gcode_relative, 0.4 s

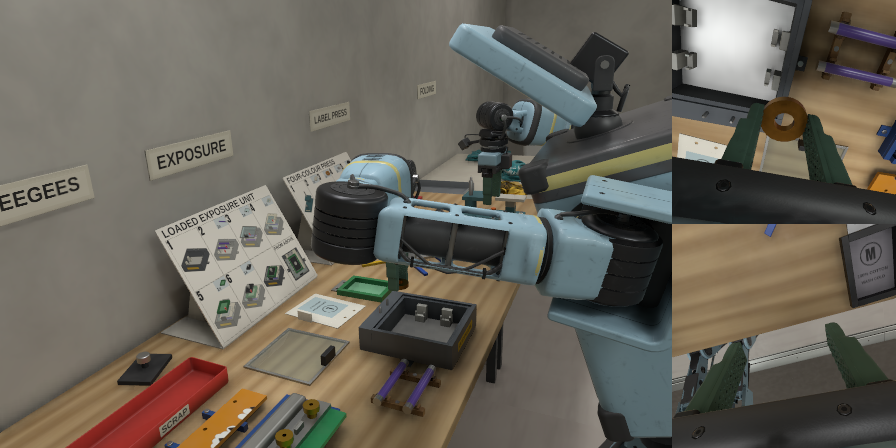R 330 -408 227, 0 0 -100, -5 -100 0, 72. L 410 61 173, -1 1 -100, 1 100 1, 36. Base. Camera 44 956 609, 46 -83 -31, -88 -47 -6

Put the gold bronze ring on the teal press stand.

T2 G91 G1 X22.3 Y-69.5 Z8.2 A0.0 B0.0 C0.0 S26.6
